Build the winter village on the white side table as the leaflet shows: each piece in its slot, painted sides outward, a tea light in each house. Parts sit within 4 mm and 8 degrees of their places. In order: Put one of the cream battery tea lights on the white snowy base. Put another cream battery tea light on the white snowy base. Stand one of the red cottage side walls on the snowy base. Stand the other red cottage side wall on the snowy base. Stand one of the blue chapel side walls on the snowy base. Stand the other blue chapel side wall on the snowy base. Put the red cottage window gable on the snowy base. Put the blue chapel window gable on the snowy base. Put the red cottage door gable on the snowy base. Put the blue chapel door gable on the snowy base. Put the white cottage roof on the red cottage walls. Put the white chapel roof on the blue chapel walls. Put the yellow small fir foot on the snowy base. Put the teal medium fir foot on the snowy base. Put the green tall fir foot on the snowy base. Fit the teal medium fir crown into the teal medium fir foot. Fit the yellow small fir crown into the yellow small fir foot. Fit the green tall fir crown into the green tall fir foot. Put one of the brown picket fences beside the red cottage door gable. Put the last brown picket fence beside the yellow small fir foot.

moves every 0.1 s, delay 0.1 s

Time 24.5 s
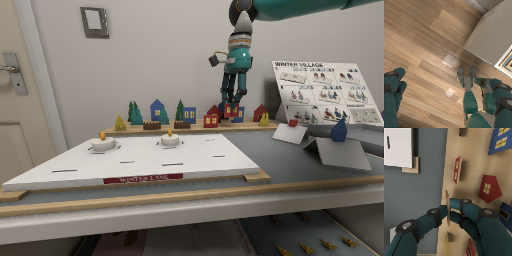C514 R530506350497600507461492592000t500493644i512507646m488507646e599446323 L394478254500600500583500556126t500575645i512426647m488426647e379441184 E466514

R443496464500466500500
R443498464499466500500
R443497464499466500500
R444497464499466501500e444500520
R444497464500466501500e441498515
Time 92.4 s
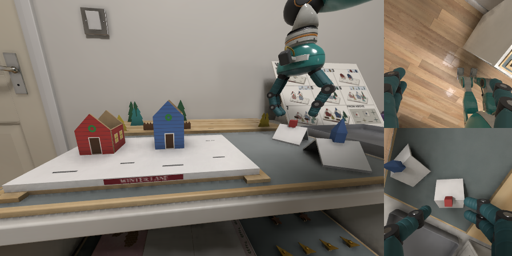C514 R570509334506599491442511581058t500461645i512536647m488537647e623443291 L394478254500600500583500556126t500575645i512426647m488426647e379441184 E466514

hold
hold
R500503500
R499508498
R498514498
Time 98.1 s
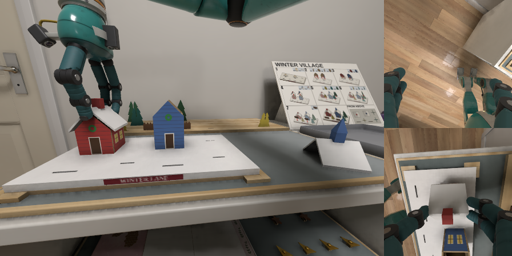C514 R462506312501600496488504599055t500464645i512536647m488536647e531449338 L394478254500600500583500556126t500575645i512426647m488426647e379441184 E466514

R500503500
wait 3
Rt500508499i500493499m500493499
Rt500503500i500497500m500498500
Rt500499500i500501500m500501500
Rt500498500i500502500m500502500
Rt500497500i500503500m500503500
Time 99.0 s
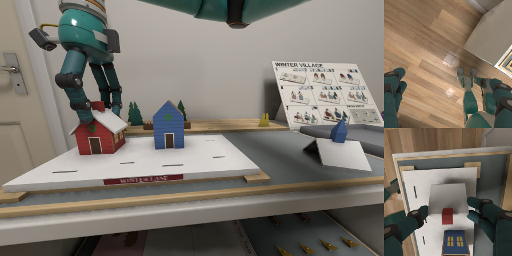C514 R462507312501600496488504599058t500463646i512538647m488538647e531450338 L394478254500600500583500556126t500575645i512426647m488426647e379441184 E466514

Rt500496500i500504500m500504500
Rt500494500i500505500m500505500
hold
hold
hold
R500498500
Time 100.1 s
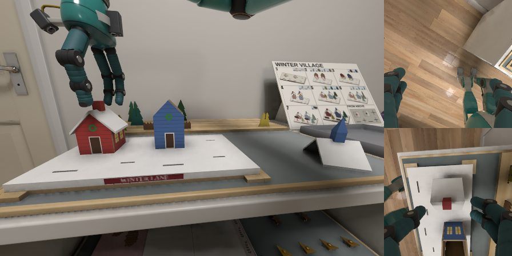C514 R465499313501600497488503599069t500456645i512543647m488543647e533445338 L394478254500600500583500556126t500575645i512426647m488426647e379441184 E466514

R549484517
R554486519501500500500
R555486520501500500500
R551487518501500500500
R545489516e548496489
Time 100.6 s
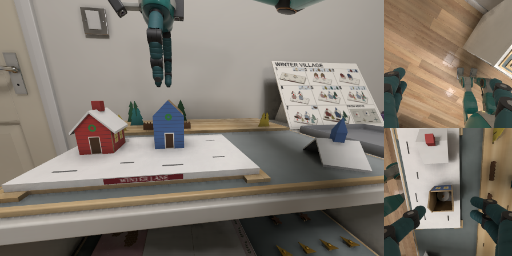C514 R492490322500600499488501599070t500456645i512543647m488543647e561442338 L394478254500600500583500556126t500575645i512426647m488426647e379441184 E466514

R533491512501500499500
R521494508
R510498504
hold
R500500500
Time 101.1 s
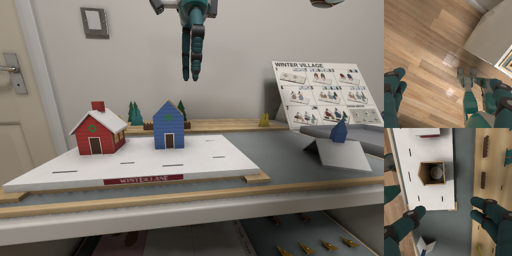C514 R505487327500600500488500599070t500456645i512543647m488543647e578442334 L394478254500600500583500556126t500575645i512426647m488426647e379441184 E466514

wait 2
B500501494
B500502483
B501504470
B502505458
B502507448
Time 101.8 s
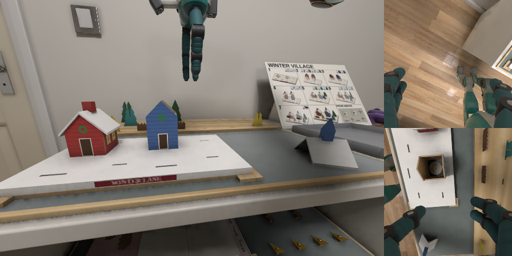C514 R507487327500600500490500599070t500456645i512543647m488543647e579442333 L395478255500600500584500555126t500575645i512426647m488426647e378441186 E466514

B503508440
B503509433
B503509428
B503510425
B504510424
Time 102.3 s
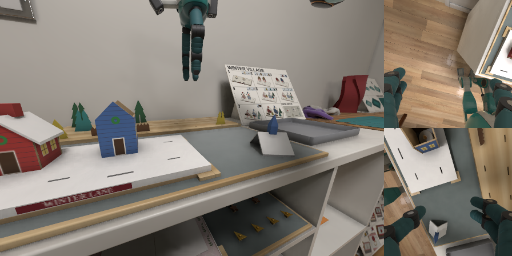C514 R504488328500600500490500599070t500456645i512543647m488543647e576443334 L391479256500600500584500555126t500575645i512426647m488426647e375442187 E466514

B504510425
B503509429
B503508434
B503508442
B502507451
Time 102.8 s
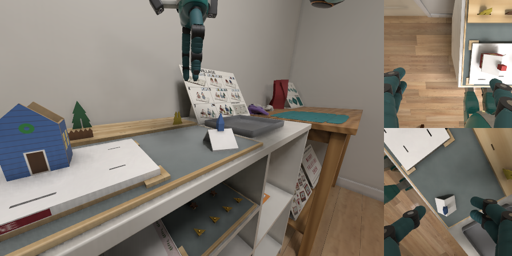C515 R503485328500600500491500600070t500456645i512543647m488543647e575440333 L390476258500600499584500554126t500575645i512426647m488426647e373439188 E466514

B501505461
B501503473
B501502485
hold
hold
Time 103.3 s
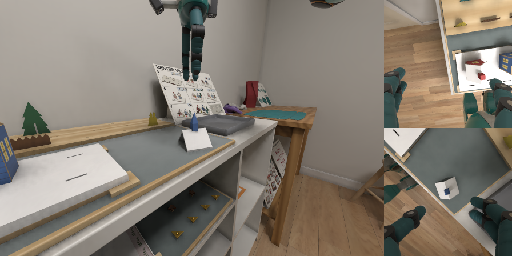C514 R502487326500600500488500599070t500456645i512543647m488543647e575441334 L391478253500600500583500556126t500575645i512426647m488426647e376440184 E466514

hold
hold
hold
hold
E507501
E529502
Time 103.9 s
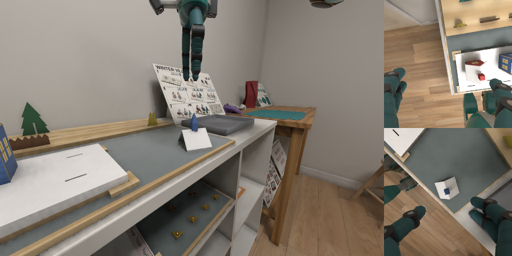C514 R502487326500600500488500599070t500456645i512543647m488543647e574441334 L391478253500600500583500556126t500575645i512426647m488426647e376440183 E466514

E561504
E594506
E617507
E625508
E615507
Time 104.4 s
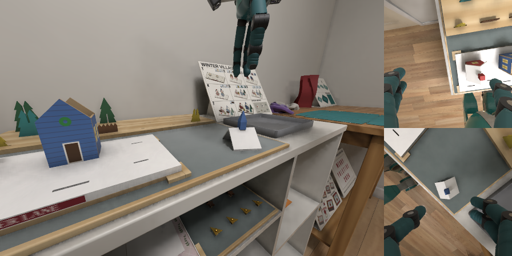C515 R529486320500600500516500599070t500456645i512543647m488543647e601440307 L402477280500600500595500531126t500575645i512426647m488426647e369439216 E485516

E589506
E553503
hold
hold
hold
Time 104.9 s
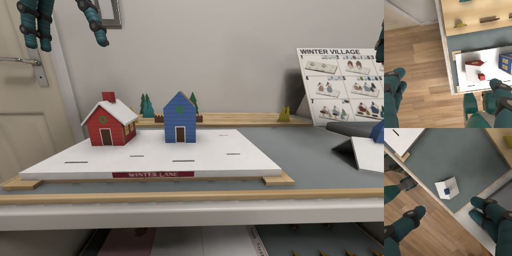C517 R571485296500600500561500579070t500456645i512543647m488543647e627440251 L440476321500600500598500482126t500575645i512426647m488426647e381439282 E511517

hold
hold
hold
R500504500499487500500t500497500i500503500m500503500 L492500502
R500508500499474501500 L485500503
R500511500499468501500t500497500 L488500502
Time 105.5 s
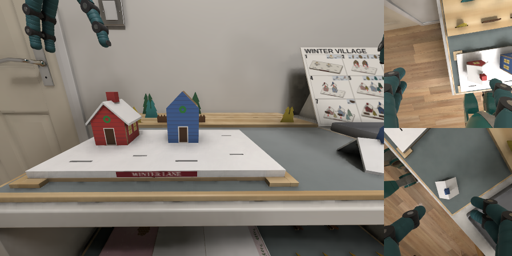C517 R573487295500600499552501585072t500455646i512544647m488544647e629441249 L441477324500600500598500480126t500575645i512426647m488426647e382439285 E511517

R500511500499466501500
R500511500498464500500
R500511500498464500500
R499511500498464500500e499504505
R499511500498464500500e498504506 L500500500
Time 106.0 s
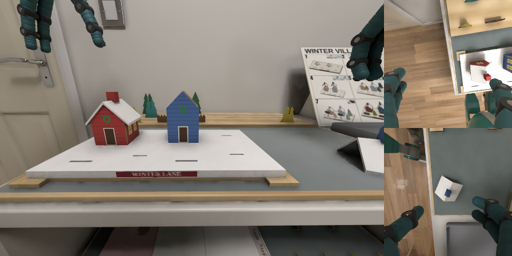C517 R573493295501600495489505599075t500453646i512546647m488546647e629445251 L439477324500600500598500480126t500575645i512426647m488426647e381440283 E511517

R500511500498464499500e499506506
R500512500498464499500e498504506
R499511500499464499500e498505506
R499511500499465499500e498506506
R500511500499467498500
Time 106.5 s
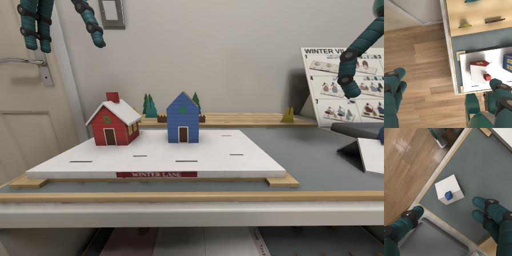C517 R573499295506600494429509570075t500453646i512546647m488546647e628447254 L439477324500600500598500480126t500575645i512426647m488426647e381440283 E511517

R500509500499472499500
R500505500500483499500
hold
R500500500500499500500
hold
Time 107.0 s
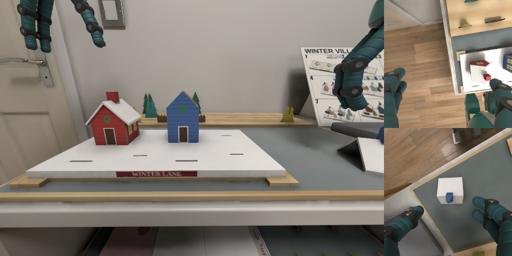C517 R573502295510599495410511541075t500453646i512546647m488546647e628450256 L439477324500600500598500480126t500575645i512426647m488426647e381440283 E511517

hold
R500506498
R500513497
R500518497
R500521499
R500522500
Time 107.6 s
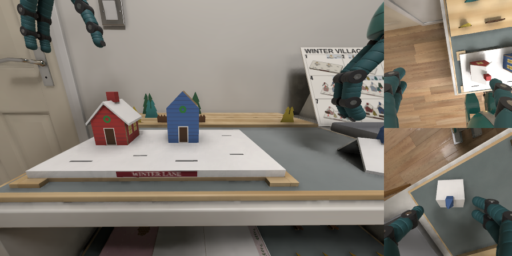C517 R573507294510599495410511542075t500453646i512546647m488546647e628451255 L439477324500600500598500480126t500575645i512426647m488426647e381440283 E511517

R499522500
R500519500
R500515500
R500509500
hold
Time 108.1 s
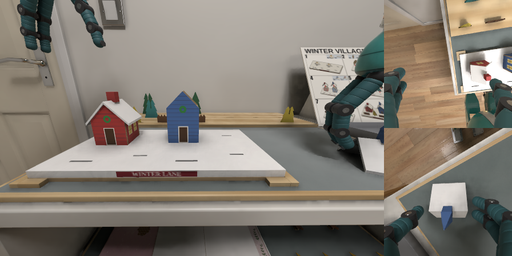C517 R573518294510599495410511542075t500453646i512546647m488546647e629456256 L439477324500600500598500480126t500575645i512426647m488426647e381440283 E511517

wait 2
Rt500505500i500496500m500495500
hold
Rt500505500i500495500
Rt500505500i500495500m500495500
Rt500505500i500495500m500495500
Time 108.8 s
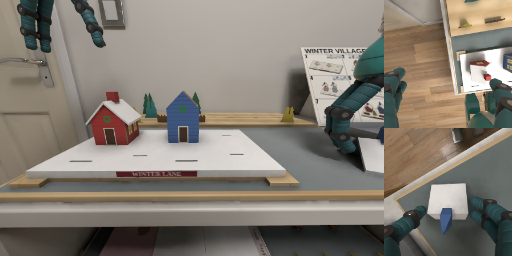C517 R573518294510599495410511542067t500457646i512542647m488542647e629457256 L439477324500600500598500480126t500575645i512426647m488426647e381440283 E511517

Rt500505500i500495500m500495500
Rt500505500i500495500m500495500
Rt500501500i500495500m500495500
R500494500t500501500i500499500m500499500
R500484500t500506499i500497499m500497499
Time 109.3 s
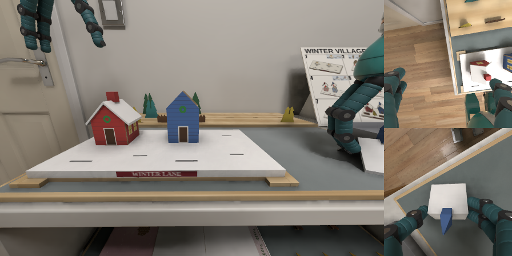C517 R573518294510599495410511542058t500461646i512536647m488536647e629456256 L439477324500600500598500480126t500575645i512426647m488426647e381440283 E511517

R488477503500506500500t500511498i500494499m500494499e493489509
R467475508500515500500t500513498i500492499m500492499e479489529
R449475514499521500500m500491499e467491544
R441477516499525500500i500490498m500490498e458492548
R438478516500527500500t500511498e452489545
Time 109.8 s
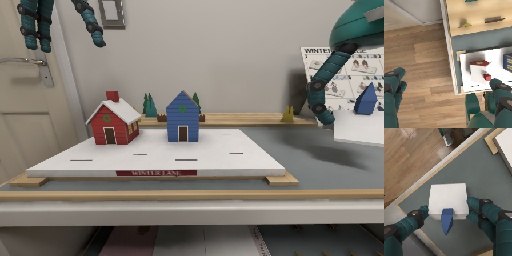C517 R560507298508599493419511558055t500464645i512537647m488536647e621452267 L439477324500600500598500480126t500575645i512426647m488426647e381440283 E511517

R437478516500528500500e450487539
R437478516500528500500e445485534
R437479516500528500500e445484527
R437478517500527500500e444483521
R437478516501527500500
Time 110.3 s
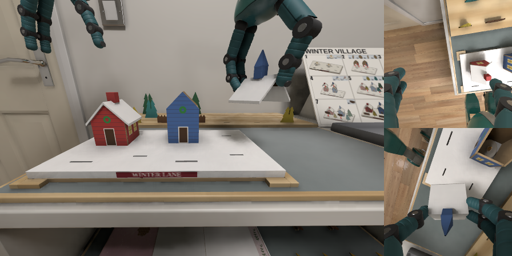C517 R526495307505599490459511591055t500464645i512536646m488536646e592445287 L439477324500600500598500480126t500575645i512426647m488426647e381440283 E511517

R444487514501525501500
R456505512501520501500
R472518508500513501500
R488522504
R498517501501501501500
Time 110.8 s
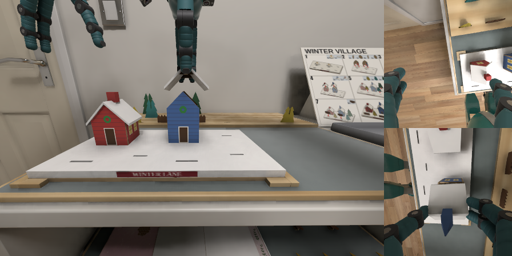C517 R499493313501599489498511599055t500464645i512536646m488536646e567442294 L439477324500600500598500480126t500575645i512426647m488426647e381440283 E511517

R501508499
hold
R500500500
hold
R500501500501500500500
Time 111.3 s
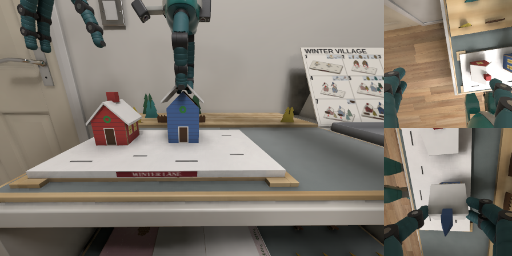C517 R498497314500599489499511599055t500464645i512536646m488536646e568444294 L439477324500600500598500480126t500575645i512426647m488426647e381440283 E511517

R500501500503500499500
R500501499504499499500
R499501499503499499500
R500503500
R500506500e499499500
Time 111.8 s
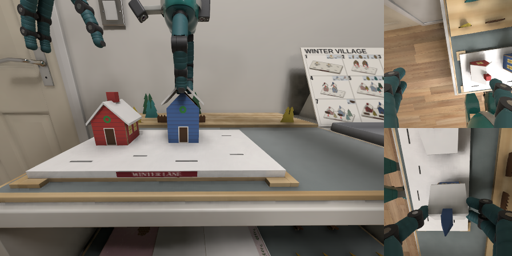C517 R498498314501600494498506600054t500464645i512536646m488536646e568444294 L439477324500600500598500480126t500575645i512426647m488426647e381440283 E511517

R500507500
R500506500
R500505500
hold
hold
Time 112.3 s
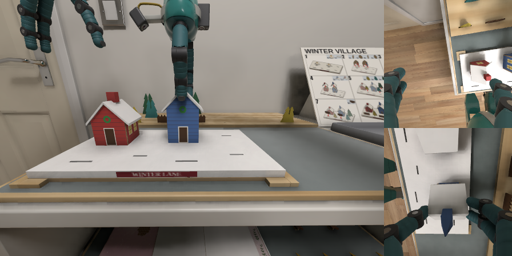C517 R498501314501600494498506600054t500464645i512536646m488536646e568444294 L439477324500600500598500480126t500575645i512426647m488426647e381440283 E511517

Rt500508498i500493499m500493499
Rt500503500i500498500m500498500
Rt500499500i500501500m500501500
Rt500498500i500502500m500502500
Rt500497500i500503500m500503500
Rt500496500i500504500m500504500
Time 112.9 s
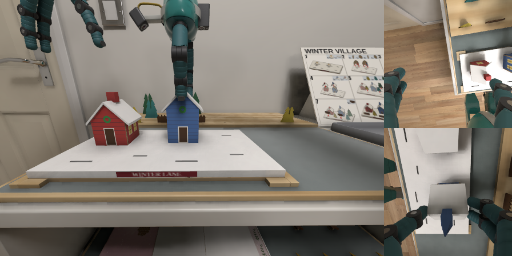C517 R498501314501600494498506600059t500462645i512537646m488537646e568444294 L439477324500600500598500480126t500575645i512426647m488426647e381440283 E511517

Rt500494500i500505500m500505500
hold
Rt500497500
hold
R500498500 L498500501
R500489500 L489500502
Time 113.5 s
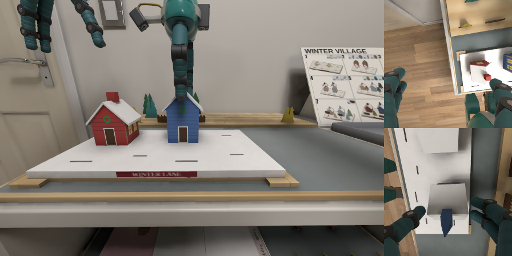C517 R498501314501600494498506600069t500456645i512542646m488542646e568444294 L439477324500600500598500480126t500575645i512426647m488426647e381440283 E511517

R502480501501500500500 L479500504
R515480507 L475500505
R530486514501500500500 L477500505
R547498522502500500500 L487500503
R558508527503500500500e544506490
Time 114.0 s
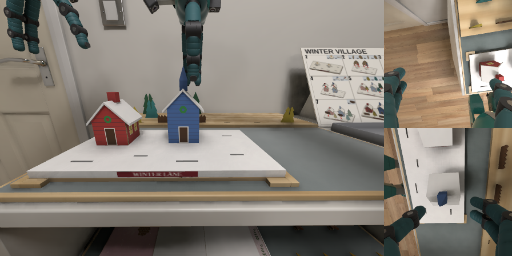C517 R505493317501600495498505600069t500456645i512542646m488542646e573441293 L429477326500600500598500480126t500575645i512426647m488426647e377441278 E511517

R562513528503500500500e544508488 L500500500
R561513529503500500500e539508487
R561512529503500500500
R562513528503501500500
R561513528503501500500
